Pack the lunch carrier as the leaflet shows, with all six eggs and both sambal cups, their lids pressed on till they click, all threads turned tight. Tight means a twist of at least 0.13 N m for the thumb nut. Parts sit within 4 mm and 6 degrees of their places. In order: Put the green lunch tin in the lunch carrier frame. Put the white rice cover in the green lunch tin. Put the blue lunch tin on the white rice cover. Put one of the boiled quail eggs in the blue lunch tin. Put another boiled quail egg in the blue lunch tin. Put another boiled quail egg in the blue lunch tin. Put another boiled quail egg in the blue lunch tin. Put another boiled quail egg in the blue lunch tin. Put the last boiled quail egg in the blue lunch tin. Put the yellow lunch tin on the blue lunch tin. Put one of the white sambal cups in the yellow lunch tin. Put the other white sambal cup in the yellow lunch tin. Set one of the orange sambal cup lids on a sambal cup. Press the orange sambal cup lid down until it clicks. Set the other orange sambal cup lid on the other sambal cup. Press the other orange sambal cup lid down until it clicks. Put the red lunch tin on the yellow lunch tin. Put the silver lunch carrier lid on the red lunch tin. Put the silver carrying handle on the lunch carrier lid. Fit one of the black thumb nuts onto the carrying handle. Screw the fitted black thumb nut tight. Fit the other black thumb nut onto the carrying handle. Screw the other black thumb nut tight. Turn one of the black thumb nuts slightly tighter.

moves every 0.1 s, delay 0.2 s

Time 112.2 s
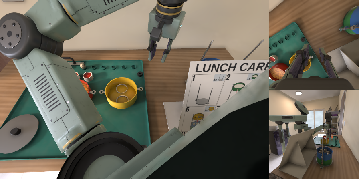C555 R522570339500600507589503454033e440541315 E467555

R450514516502491500500e468503465
R450512513502491500500e471502464
R447510512502491500500e472509466
R447511512502491499500e474516470
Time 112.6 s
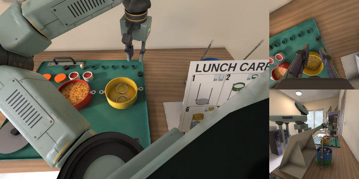C555 R502576346500599510594504465033e425544301 E467555

R448511512502491499500e478513470
R449510511502491499500e482501465
R448510511502491500500e485500466
R447510511503491500500e487506471
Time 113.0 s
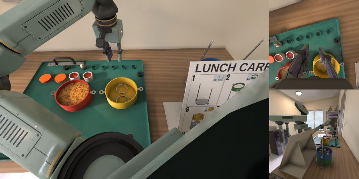C555 R479581352500599513597503478033e414549288 E467555

R447512512503491499500
R448511512502491499500
R450511511502491499500
R454509510502492499500
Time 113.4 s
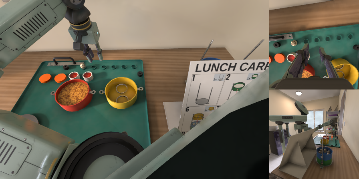C555 R457585356500599516600502491033e408551275 E467555

R464508507502494500500
R476505505501496500500
R487502503501497500500
R495501502
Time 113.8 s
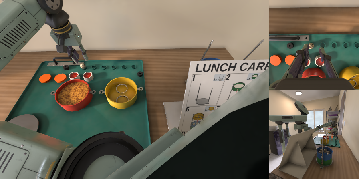C555 R437590361499598518600500503033e406556269 E467555

hold
hold
hold
hold
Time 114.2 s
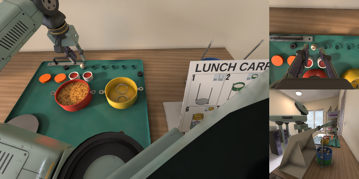C555 R435590361499598519600500505033e405557269 E467555

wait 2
R500507500
R500515500
R500522500
R499524500
